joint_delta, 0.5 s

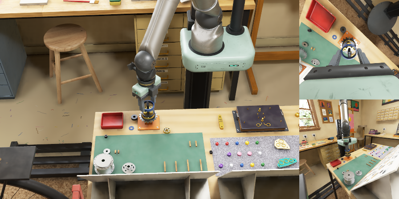R joints 35 27 -1 112 1 41 -82, 420 -275 111, 0 1 -100, -71 71 1, 52. Torso joints 532. Base. Camera 1534 -255 1266, -70 -1 -71, 2 100 -3

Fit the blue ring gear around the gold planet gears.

R497528499510497458504494
